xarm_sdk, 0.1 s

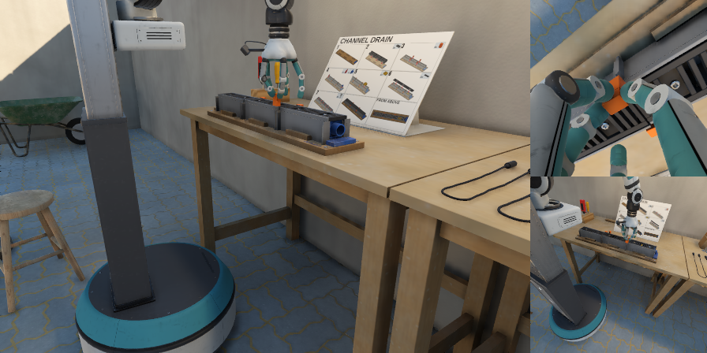R 385 -302 984, -1 0 -100, 99 12 -1, 85, tips 0 -21 146, 15 -5 150, 39 53 152, -38 53 152, -16 -5 150. Base. Camera -107 -1252 1100, 40 85 -34, 90 -43 -1
arm.set_servo_cartesian([384.9, -301.7, 984.1, -179.4, -0.2, 97.1])
arm.set_gripper_position(456)
arm.move_thumb(0.0, -20.7, 146.4)
arm.move_index(15.4, -4.9, 150.0)
arm.move_middle(38.7, 52.8, 151.7)
arm.move_ring(-38.3, 52.5, 151.9)
arm.move_little(-16.1, -4.8, 150.4)
base.move(0.0, 0.0, 0.0)

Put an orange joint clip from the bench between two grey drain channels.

arm.set_gripper_position(495)
arm.move_index(7.7, -4.5, 146.8)
arm.move_middle(42.0, 57.3, 151.0)
arm.move_ring(-41.6, 57.1, 151.1)
arm.move_little(-8.2, -3.8, 147.1)
base.move(0.0, -0.1, 0.0)
